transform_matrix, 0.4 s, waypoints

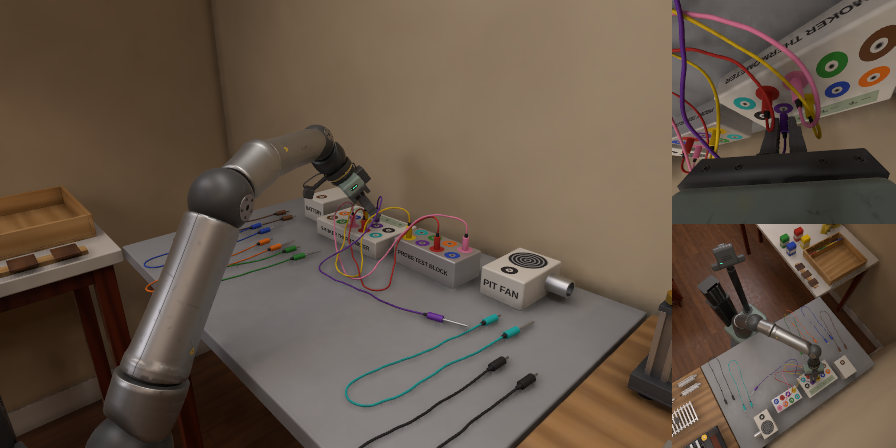R 717 1 80, 44 -39 -81, 66 75 0, 11. Base. Camera -184 -533 469, 76 54 -37, 57 -82 -3
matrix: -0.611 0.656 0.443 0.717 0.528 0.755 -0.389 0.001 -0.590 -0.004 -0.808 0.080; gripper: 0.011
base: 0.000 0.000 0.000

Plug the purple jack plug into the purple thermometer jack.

matrix: -0.620 0.655 0.431 0.717 0.535 0.755 -0.378 0.000 -0.574 -0.004 -0.819 0.061; gripper: 0.000
